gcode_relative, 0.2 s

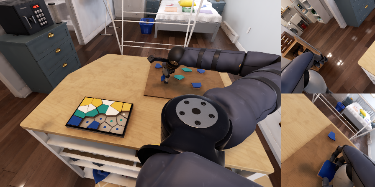R 254 -641 48, 0 0 -100, 47 -88 0, 28, tips 17 18 107, 16 76 108, 6 45 63, -10 42 56, -22 42 51. L 610 -9 232, 0 0 -100, -100 0 0, 96, tips 15 12 123, 21 -106 124, 4 -106 125, -13 -107 122, -28 -104 102. Base. Head -61 44. Camera 90 -72 497, 35 -63 -70, -88 -48 0

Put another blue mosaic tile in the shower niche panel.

T1 G91 G1 X39.1 Y40.5 Z-0.1 A-0.2 B0.1 C-1.0 S13.0
T1 M100 (thumb) -1.0 0.2 0.1
T1 M100 (index) 0.9 -0.1 -0.6
T1 M100 (ring) 0.4 1.6 -1.5
